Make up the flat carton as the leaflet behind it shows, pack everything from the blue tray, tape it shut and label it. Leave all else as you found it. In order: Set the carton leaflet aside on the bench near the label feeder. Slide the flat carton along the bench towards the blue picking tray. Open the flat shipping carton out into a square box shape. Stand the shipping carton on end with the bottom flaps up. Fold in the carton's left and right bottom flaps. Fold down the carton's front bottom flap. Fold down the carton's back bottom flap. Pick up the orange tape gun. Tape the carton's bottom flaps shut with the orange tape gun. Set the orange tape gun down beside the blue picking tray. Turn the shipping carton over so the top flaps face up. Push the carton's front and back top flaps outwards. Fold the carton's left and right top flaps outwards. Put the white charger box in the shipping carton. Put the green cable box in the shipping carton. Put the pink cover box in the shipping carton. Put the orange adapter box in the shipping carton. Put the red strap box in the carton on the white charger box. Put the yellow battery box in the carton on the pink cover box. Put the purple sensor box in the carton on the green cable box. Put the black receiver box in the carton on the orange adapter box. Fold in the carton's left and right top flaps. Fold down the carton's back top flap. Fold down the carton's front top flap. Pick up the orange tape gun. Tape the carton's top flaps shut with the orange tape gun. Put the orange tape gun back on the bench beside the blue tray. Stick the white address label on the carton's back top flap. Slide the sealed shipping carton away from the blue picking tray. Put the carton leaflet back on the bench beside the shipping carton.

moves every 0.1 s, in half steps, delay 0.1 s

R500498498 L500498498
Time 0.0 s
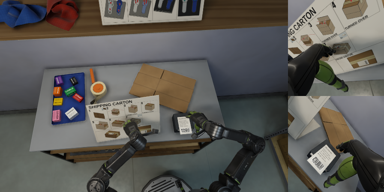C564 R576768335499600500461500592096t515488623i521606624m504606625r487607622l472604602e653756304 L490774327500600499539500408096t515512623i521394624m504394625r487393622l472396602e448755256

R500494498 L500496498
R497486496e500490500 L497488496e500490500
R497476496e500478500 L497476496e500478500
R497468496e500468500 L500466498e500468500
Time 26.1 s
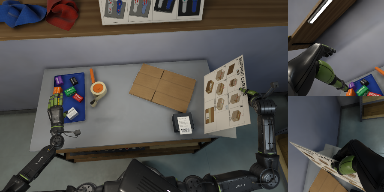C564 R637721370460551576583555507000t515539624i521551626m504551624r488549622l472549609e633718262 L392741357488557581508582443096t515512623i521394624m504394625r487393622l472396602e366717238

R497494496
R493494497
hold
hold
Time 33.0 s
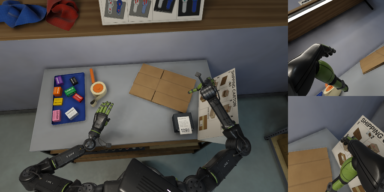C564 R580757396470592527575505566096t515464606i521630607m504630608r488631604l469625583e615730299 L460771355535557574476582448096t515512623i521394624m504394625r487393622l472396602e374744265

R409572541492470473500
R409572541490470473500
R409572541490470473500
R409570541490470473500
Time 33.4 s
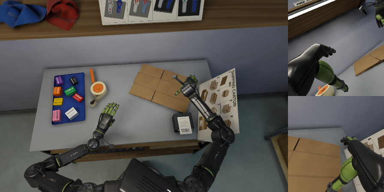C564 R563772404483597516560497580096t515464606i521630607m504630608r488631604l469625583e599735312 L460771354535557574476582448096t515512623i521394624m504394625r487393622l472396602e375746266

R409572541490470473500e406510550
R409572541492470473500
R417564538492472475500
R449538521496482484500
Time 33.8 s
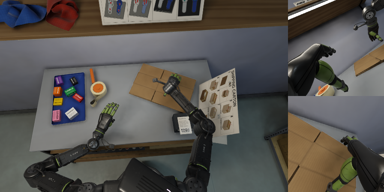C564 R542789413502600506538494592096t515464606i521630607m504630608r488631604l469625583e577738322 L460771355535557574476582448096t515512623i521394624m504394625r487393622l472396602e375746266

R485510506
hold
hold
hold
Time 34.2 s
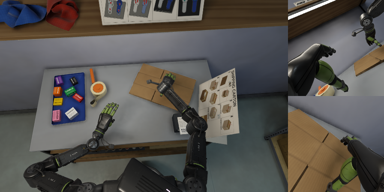C564 R541790414503600506537493593096t515464606i521630607m504630608r488631604l469625583e574738322 L460771354535557574476582448096t515512623i521394624m504394625r487393622l472396602e375746266

hold
R502498500
R504500499 L500498500
hold
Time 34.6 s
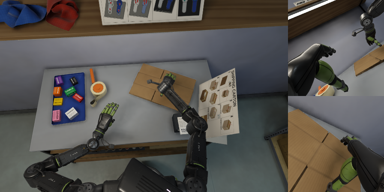C564 R542790414503600506537493593096t515464606i521630607m504630608r488631604l469625583e574739322 L460771355535557574476582448096t515512623i521394624m504394625r487393622l472396602e375746266

hold
R502496498 L502498498
hold
R500518498498500502500
R500554500494500503500
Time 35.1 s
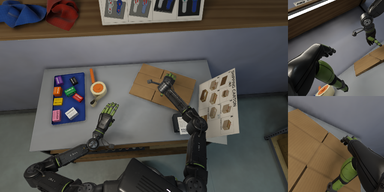C564 R542790414503600506537493593096t515464606i521630607m504630608r488631604l469625583e573739322 L460771355535557574476582448096t515512623i521394624m504394625r487393622l472396602e375746266

R502570500
R502558498498500500500
R501542496
R499534496
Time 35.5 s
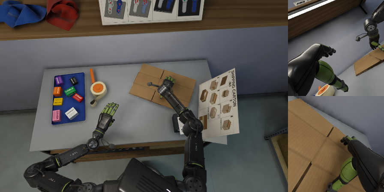C564 R542804414502600503537497593096t515464606i521630607m504630608r488631604l469625583e568744322 L460771355535557574476582448096t515512623i521394624m504394625r487393622l472396602e375746266

R502526498
hold
R501512496
Rt501501502
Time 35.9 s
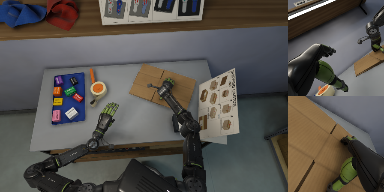C564 R541807414501600503537497593096t514463605i521630607m504631608r488631604l469625583e566745322 L460771354535557574476582448096t515512623i521394624m504394625r487393622l472396602e375746266

R503512495502500500500
Rt502501502m501500500
hold
hold
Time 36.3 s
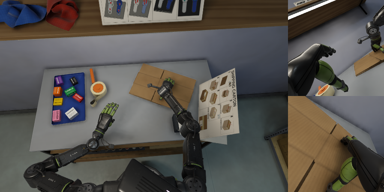C564 R542807414500600502537498593096t515463605i521630607m504631608r488631604l469625583e567745322 L460771354535557574476582448096t515512623i521394624m504394625r487393622l472396602e375746266

R501514496500500500500t501502502m501499501
R487516494500496500500
R458516492500486498500
R436514487500480498500t503502502
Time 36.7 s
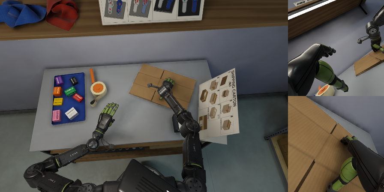C564 R538807414500600501533498594096t513463606i521630607m503633607r488631604l469625583e565745322 L460771354535557574476582448096t515512623i521394624m504394625r487393622l472396602e375746266

R425514484502478500500e480506501
R427514482502480500500m501496503e480504501
R432514477500486500500t505502503
R434514473t506502503m500495503
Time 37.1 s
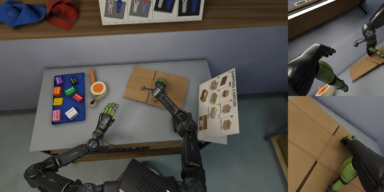C564 R525807412500600502520498598096t513463605i521630607m505633607r488631604l469625583e560745323 L460771354535557574476582448096t515512623i521394624m504394625r487393622l472396602e375746266

R437514469
R432514463502502500500t506502502
R434516461502506500500m501494503
R447516469t506502502m501495503
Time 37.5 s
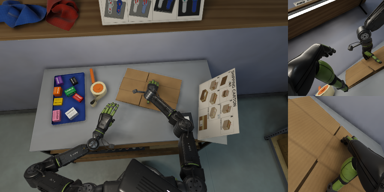C564 R511807406500600502520498598096t514463606i521630607m503632607r488631604l469625583e555747322 L460771355535557574476582448096t515512623i521394624m504394625r487393622l472396602e375746266

R473516482
Rm502495504
R499516492
Rt505503503m503494504
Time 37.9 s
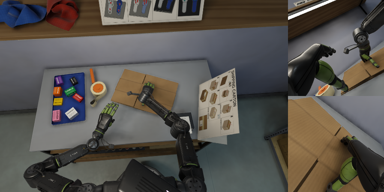C564 R506807404500600502521498598096t515463606i521630607m503631608r488631604l469625583e553747322 L460771354535557574476582448096t515512623i521394624m504394625r487393622l472396602e375746266

R491516479
R477514455500498500500
R469514436500494500500e523516495
R469514428500494500500t502503503
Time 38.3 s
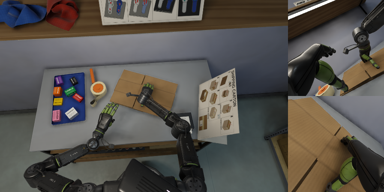C564 R502807397500600503519498598096t518463606i521630607m506630608r488631604l469625583e557748322 L460771355535557574476582448096t515512623i521394624m504394625r487393622l472396602e375746266

R475514427500496498500t501503503
R479514426500496498500t499503503
R482514428498494500500t499504503m499495503
R484516428498494500500t498504503m499496502
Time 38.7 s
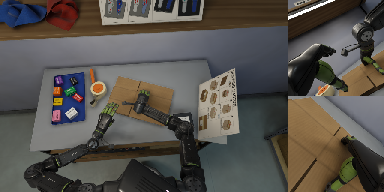C564 R497806383500600503516498599096t518463606i521630607m506629609r488631604l469625583e561751320 L460771354535557574476582448096t515512623i521394624m504394625r487393622l472396602e375746266

R485516425500496498500t498504503m499496502e511514492
R485516423498496498500t498503503m499496502
R485516423498494498500
R487514425500494500500
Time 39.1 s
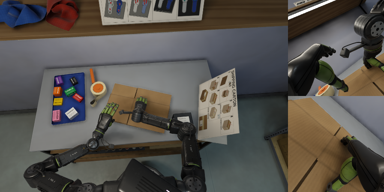C564 R493807370500600503513497599096t515463606i521630607m505630608r488631604l469625583e564754318 L460771354535557574476582448096t515512623i521394624m504394625r487393622l472396602e375746266

R487514425500494500500m499496503
R489516425500494498500m499497502
R492516441e499512494
R497514466
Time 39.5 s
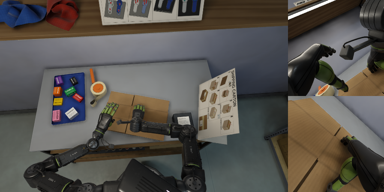C564 R490807356500600503509497600096t515463606i521630607m503630608r488631604l469625583e565756317 L460771354535557574476582448096t515512623i521394624m504394625r487393622l472396602e375746266

hold
Rm501497502
R503514492500498500500t501503502
hold
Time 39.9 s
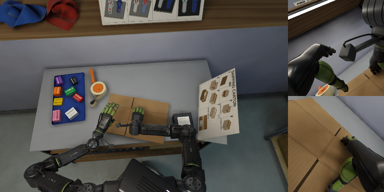C564 R490807355500600502508498600096t515464606i521630607m503630608r488631604l469625583e565756317 L460771355535557574476582448096t515512623i521394624m504394625r487393622l472396602e375746266

hold
R505514463500488498500
R507514436500476498500t501502502m502496502
R513514437500470500500m502496503
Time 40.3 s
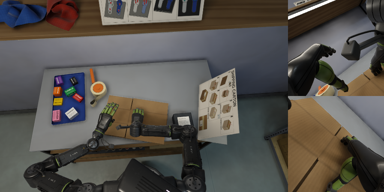C564 R490807347500600502497498600096t515464606i521630607m504630608r488631604l469625583e567757316 L460771354535557574476582448096t515512623i521394624m504394625r487393622l472396602e375746266

R520512453500468500500
R518512473500478498500
hold
Rt498502502m500497502
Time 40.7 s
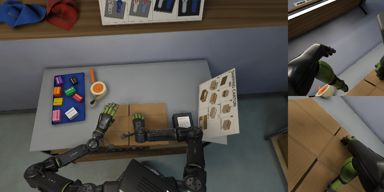C564 R491806343499600503485497599096t517464606i521630607m505630609r488631604l469625583e573757315 L460771354535557574476582448096t515512623i521394624m504394625r487393622l472396602e375746266

R505514493m500498502
R507510493t497502502
R507494493m500498502
R508476501t497502501e505482507
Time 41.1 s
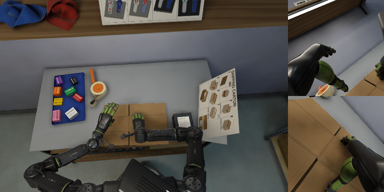C564 R492806343500600502485498599096t516464607i521630607m505629609r488631604l469625583e573756315 L460771355535557574476582448096t515512623i521394624m504394625r487393622l472396602e375746266

R510472531498504500500m499499500e504476512
R515478563496512501500t500499499m499502498e500476512
R520488582496516501500
R518490584498516500500
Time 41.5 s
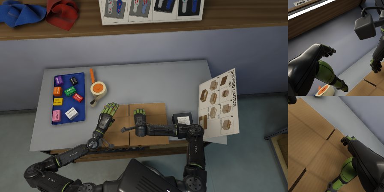C564 R495802357500600499494501600096t514465607i521630607m504630609r488631604l469625583e573752318 L460771355535557574476582448096t515512623i521394624m504394625r487393622l472396602e375746266

R514494553498510500500
hold
R502496500
hold
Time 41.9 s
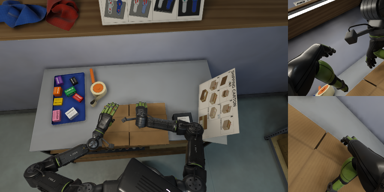C564 R496801361500600498497502600096t515464607i521630607m504630608r488631604l469625583e573751318 L460771355535557574476582448096t515512623i521394624m504394625r487393622l472396602e375746266

hold
R502498500
R502498502 B499501500
R505498503 B497502500
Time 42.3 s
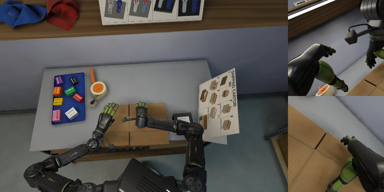C564 R496801362500600498497502600096t515464607i521630607m504630608r488631604l469625583e572751318 L460771355535557574476582448096t515512623i521394624m504394625r487393622l472396602e375746265

R507498505 B496502500
R507496507 B495502501
R509496509 B494503501
R510498513 B493504500
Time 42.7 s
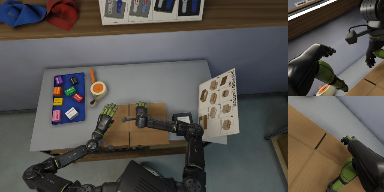C564 R496801361500600498496502600096t515464607i521630607m504630608r488631604l469625583e572750316 L459771352535557574476582448096t515512623i521394624m504394625r487393622l472396602e374746263

R510500515 B493505500
R510498517 B492505501
R513498518 B491505501
R515498518 B490505501
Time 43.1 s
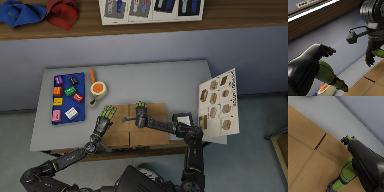C564 R496801362500600498496502600096t515464607i521630607m504630608r488631604l469625583e571750313 L456771349535557574476582448096t515512623i521394624m504394625r487393622l472396602e372746259

R515498520 B489506501
R515498522 B488507501
R516498524e503488506 B488507501
R516498526 B487507501
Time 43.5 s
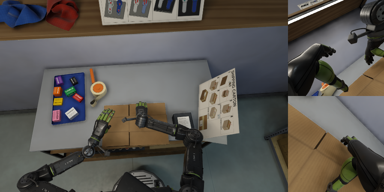C564 R496802362500600498496502600096t515464607i521630607m504630608r488631604l469625583e569748308 L454771343535557574476582448096t515512623i521394624m504394625r487393622l472396602e369746254

R516496526 B487507501
R518496526 B486508501
R518498528500502500500 B486508501
R518498528 B486508501
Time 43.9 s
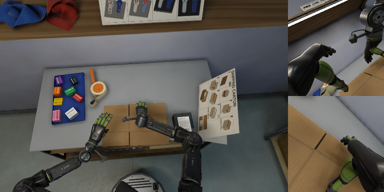C564 R496801362500600498496502600096t515464607i521630607m504630608r488631604l469625583e566747302 L450771336535557574476582448096t515512623i521394624m504394625r487393622l472396602e366746247

R516498528 B486508501
R518498530 B485508501
R518498530 B485508501
R518496530 B485509501
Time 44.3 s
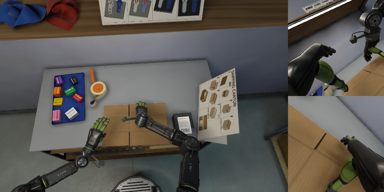C564 R496802362500600498496502600096t515464607i521630607m504630608r488631604l469625583e563746296 L447771329534557574476582448096t515512623i521394624m504394625r487393622l472396602e363746240

R518498528 B485509501
R516498528 B485508501
R516496528 B486508501
R518496528 B486508501
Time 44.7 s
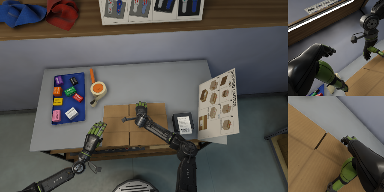C564 R496801362500600498496502600096t515464607i521630607m504630608r488631604l469625583e558745291 L443771322534557575476582448096t515512623i521394624m504394625r487393622l472396602e360746233

R518498528 B487507501
R518498526 B487507501
R518498524502502500500 B488507501
R515498522 B488507501
